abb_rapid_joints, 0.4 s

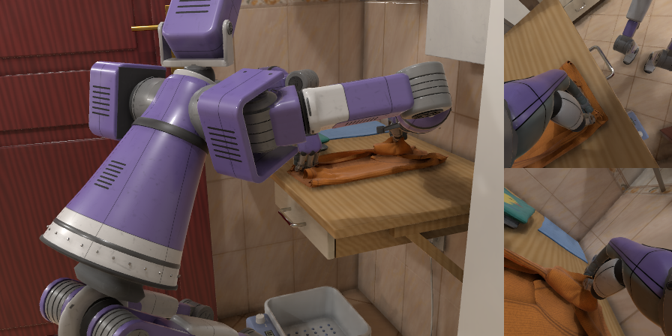R joints 141 48 -126 86 43 3 51, 704 -174 841, 46 23 -86, 64 58 50, 0, tips 15 49 120, 20 58 125, 4 56 124, -12 52 122. L joints 115 16 -77 101 85 -96 -35, 452 -13 809, 24 44 -87, 41 76 50, 0, tips 15 -42 123, 18 -58 125, 3 -56 124, -12 -52 122. Torso joints 262. Base. Camera -621 -814 1268, 70 63 -33, 66 -75 -5
T_ROB_R: MoveAbsJ [140.6,48.4,-125.8,86.2,42.7,3.1,50.9], vmax, fine, tool0;
T_ROB_R: g_MoveTo 0.0;
T_ROB_R: Set_thumb [14.8,49.0,120.0];
T_ROB_R: Set_index [20.1,57.9,125.0];
T_ROB_R: Set_middle [3.9,56.1,124.2];
T_ROB_R: Set_ring [-12.4,52.1,121.9];
T_ROB_L: MoveAbsJ [115.2,15.8,-77.0,100.7,85.3,-95.9,-34.9], vmax, fine, tool0;
T_ROB_L: g_MoveTo 0.0;
T_ROB_L: Set_thumb [14.8,-42.3,123.3];
T_ROB_L: Set_index [18.3,-58.0,125.3];
T_ROB_L: Set_middle [3.3,-55.6,124.1];
T_ROB_L: Set_ring [-12.5,-51.8,121.9];
Set_torso [261.9];
Set_base [0.0,0.0,0.0];

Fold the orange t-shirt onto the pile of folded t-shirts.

T_ROB_R: MoveAbsJ [139.7,49.1,-128.2,84.9,42.5,7.4,51.6], vmax, fine, tool0;
T_ROB_R: Set_thumb [19.2,69.0,108.9];
T_ROB_R: Set_index [19.6,39.5,116.8];
T_ROB_R: Set_middle [4.7,48.9,120.9];
T_ROB_R: Set_ring [-12.4,52.1,122.0];
T_ROB_L: Set_thumb [18.9,-71.5,108.0];
T_ROB_L: Set_index [19.6,-39.2,117.1];
T_ROB_L: Set_middle [4.2,-47.6,120.4];
T_ROB_L: Set_ring [-12.5,-51.6,121.9];
Set_base [-0.2,0.1,0.0];
